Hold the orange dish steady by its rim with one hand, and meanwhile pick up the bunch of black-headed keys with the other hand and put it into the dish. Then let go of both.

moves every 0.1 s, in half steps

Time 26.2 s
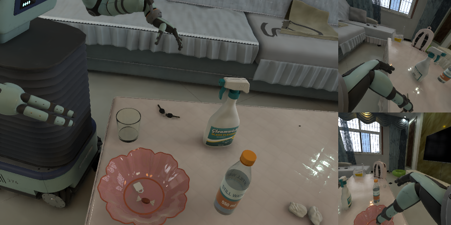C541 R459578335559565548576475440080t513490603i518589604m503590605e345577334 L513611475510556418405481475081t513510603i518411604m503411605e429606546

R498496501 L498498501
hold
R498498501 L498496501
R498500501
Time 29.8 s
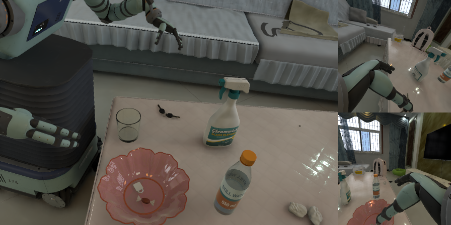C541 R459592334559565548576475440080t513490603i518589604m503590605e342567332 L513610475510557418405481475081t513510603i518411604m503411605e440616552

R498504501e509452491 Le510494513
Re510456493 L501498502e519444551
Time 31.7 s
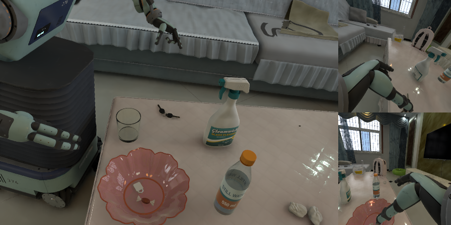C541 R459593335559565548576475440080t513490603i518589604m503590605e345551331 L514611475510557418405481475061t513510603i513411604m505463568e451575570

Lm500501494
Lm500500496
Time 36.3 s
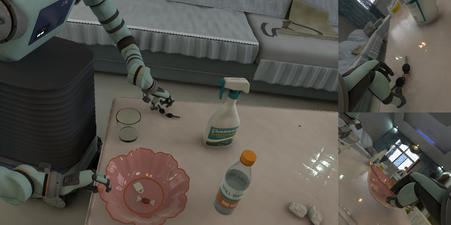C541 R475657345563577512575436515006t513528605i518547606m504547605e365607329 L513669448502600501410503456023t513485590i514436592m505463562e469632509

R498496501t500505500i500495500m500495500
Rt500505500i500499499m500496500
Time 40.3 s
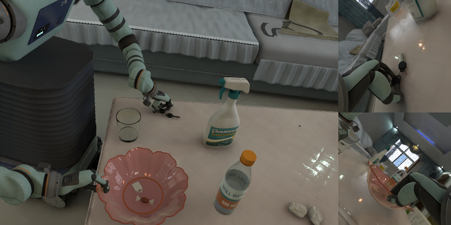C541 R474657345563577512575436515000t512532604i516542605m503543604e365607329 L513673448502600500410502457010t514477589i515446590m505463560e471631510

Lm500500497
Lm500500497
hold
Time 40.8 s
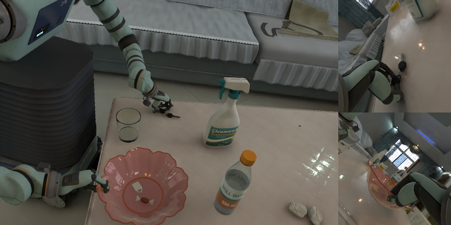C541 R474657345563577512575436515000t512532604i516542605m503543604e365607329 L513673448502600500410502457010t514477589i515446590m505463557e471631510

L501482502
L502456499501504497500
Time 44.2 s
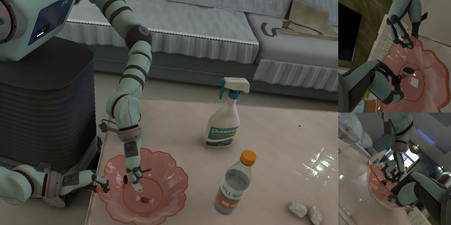C541 R475657345563577512575436515000t512532604i516542605m504543604e364606329 L499657357531595504487500599010t514477590i515446591m505462553e486596450

L548546518e495514503
L538542516e491508495
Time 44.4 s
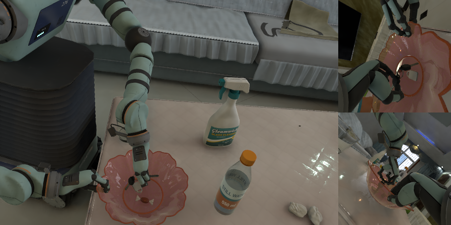C541 R475657345563577512575436515000t512532604i516542605m504543604e364606329 L504662358531595504487500599010t514477590i515446591m505462553e485598450

L525538511e488502488
L512528508e485502487
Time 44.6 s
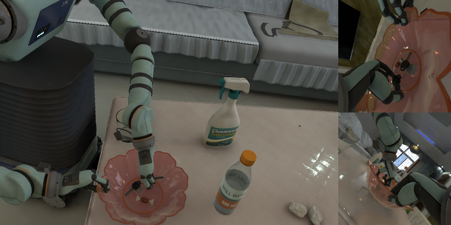C541 R475657345563577512575436515000t512532604i516542605m504543604e364606329 L507667359531595504487500599010t514477590i515446591m505462553e484598449

L504518505
L502508504
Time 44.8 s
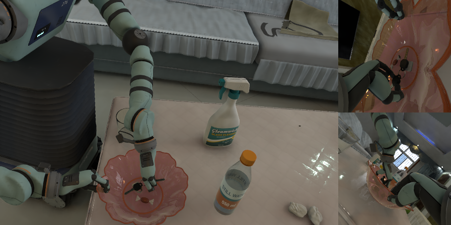C541 R475657345563577512575436515000t512532604i516542605m504543604e364606329 L508669360531595504487500599010t514477590i515446591m505462553e483598448

hold
hold
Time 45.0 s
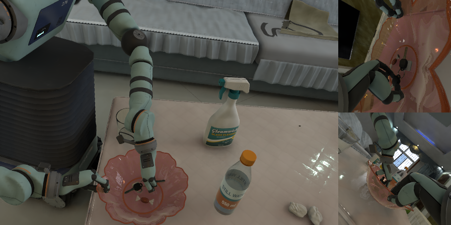C541 R475657345563577512575436515000t512532604i516542605m504543604e364606329 L508670360531595504487500599010t514477590i515446591m505462553e483599448

hold
hold
L497496503
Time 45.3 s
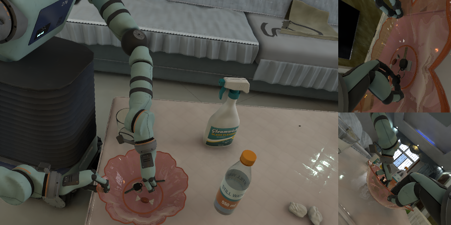C541 R475657345563577512575436515000t512532604i516542605m504543604e364606329 L508670360531595504487500599010t514477590i515446591m505462553e483599448

L495496504
hold
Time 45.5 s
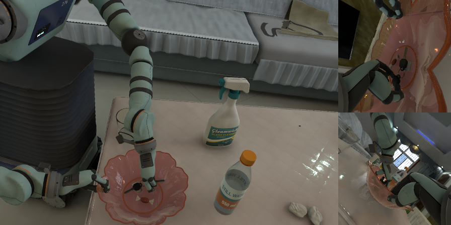C541 R475657345563577512575436515000t512532604i516542605m504543604e364606329 L508670360531595504487500599010t514477590i515446591m505462553e483599448

hold
hold
hold
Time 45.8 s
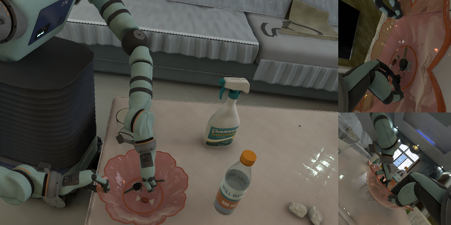C541 R475657345563577512575436515000t512532604i516542605m504543604e364606329 L508670360531595504487500599010t514477590i515446591m505462553e483599448

hold
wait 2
Rt503516494m500496499
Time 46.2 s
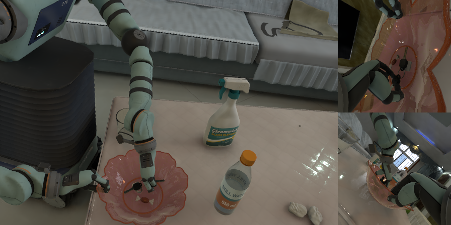C541 R475657345563577512575436515000t512532604i516542605m504543604e364606329 L508670360531595504487500599010t514477590i515446591m505462553e483599448

hold
hold
Lt500498499i501504499
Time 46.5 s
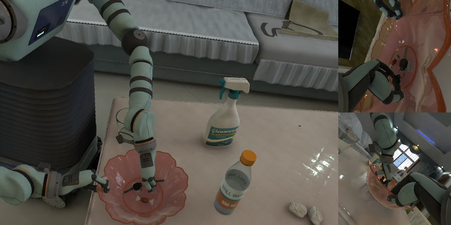C541 R475657345563577512575436515000t512532604i516542605m503543605e364606329 L508670360531595504487500599010t514477590i515446591m505462553e483599448

Lt501500500i500501500
Lt500501500i500499500
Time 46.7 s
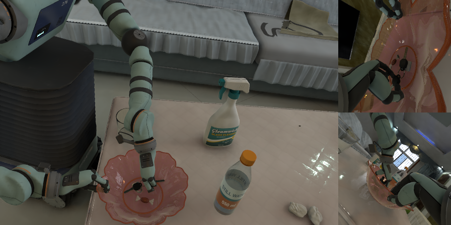C541 R475657345563577512575436515000t512532604i516542605m503543605e364606329 L508670360531595504487500599010t514477590i515446592m505462553e483599448

Lt500502500i500498500
Lt499503500i500498500
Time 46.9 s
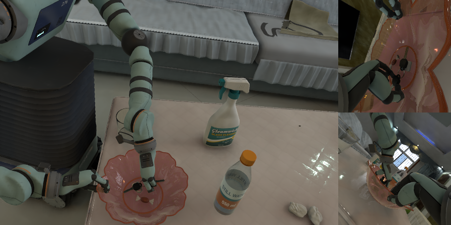C541 R475657345563577512575436515000t512532604i516542605m503543605e364606329 L508670360531595504487500599012t514478590i515444592m505462553e483599448

Lt499504500i499497500
Lt499507500i499494499m500501503
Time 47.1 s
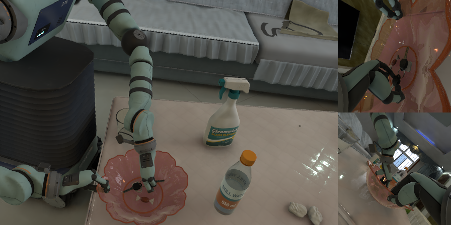C541 R475657345563577512575436515000t512532604i516542605m503543605e364606329 L508670360531595504487500599014t514479590i514443592m505462553e483599448

Lt499508500m500501506
Lt499507500m500501506
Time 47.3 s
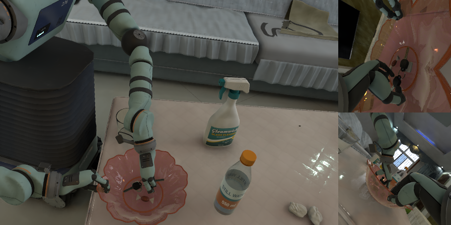C541 R475657345563577512575436515000t512532604i516542605m503544605e364606329 L508670360531595504487500599019t514483590i514439591m505463556e483599448

Li500498500m500500505
L500494504t501503500m500500504
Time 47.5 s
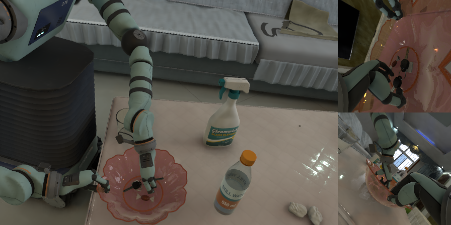C541 R475657345563577512575436515000t512532604i516542605m503544605e364606329 L508670360531595504487500599023t513486590i514438591m505464560e483599448

L498488505
L496476506
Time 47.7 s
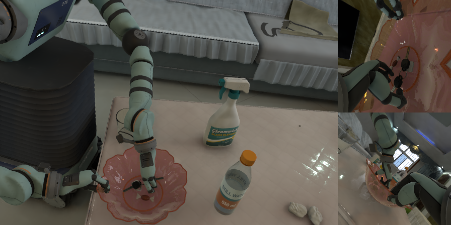C541 R475657345563577512575436515000t512532604i516542605m503544605e364606329 L508669360531595504487500599024t514487590i514437591m505464562e484598449

L495462509t501500500
L495444518497500499500t500497500
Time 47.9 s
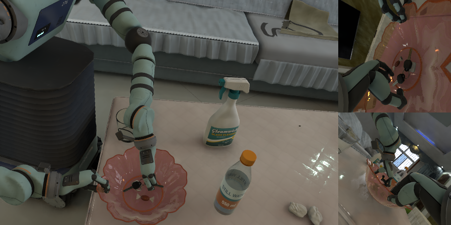C541 R475657345563577512575436515000t512532604i516542605m503544605e364606329 L508666361531595504487500599025t515488590i514437591m505463562e486597451

L490428527495500498500t500496500
L486420537488500497500
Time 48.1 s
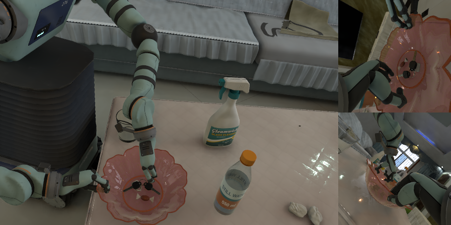C541 R475657345563577512575436515000t512532604i516542605m503544605e364606329 L507658363532595502487502599022t514485590i514437591m505463562e492595456

L485416549480500494500t499498500
L481420559472500493500
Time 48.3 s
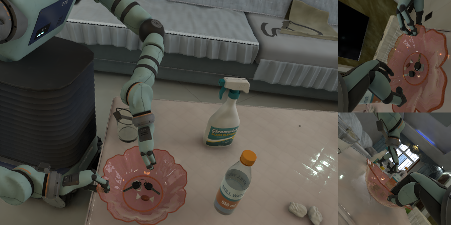C541 R475657345563577512575436515000t512532604i516542605m503544605e364606329 L505649368534594495487510599021t514484590i514437591m505463562e497594465

L478428567470500492500e530514599
L479444569472500491500e517520595
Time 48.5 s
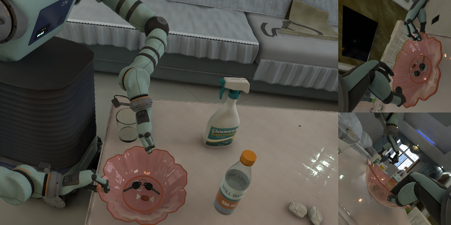C541 R475657345563577512575436515000t512532604i516542605m503544605e364606329 L503641375537592484488522597020t514483590i514437591m505463562e501596476

L479460565474500492500e506526585
L482476552480500496500e498524567
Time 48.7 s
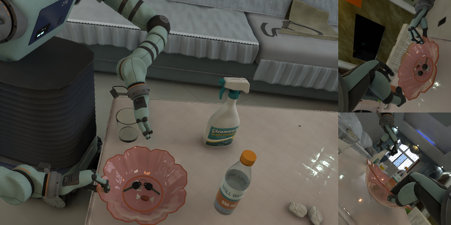C541 R475657345563577512575436515000t512532604i516542605m503544605e364606329 L501637382540588475489532594020t514483590i514437591m505463562e501598486

L488488536488500497500e495518546
L494494520e496512524
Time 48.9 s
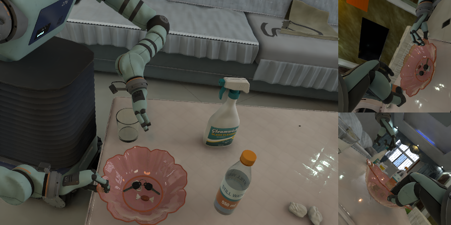C541 R475657345563577512575436515000t512532604i516542605m503544605e364606329 L500635385541587471489536592020t514483590i514437591m505463562e501600491

Le498506510
L499498503499500498500
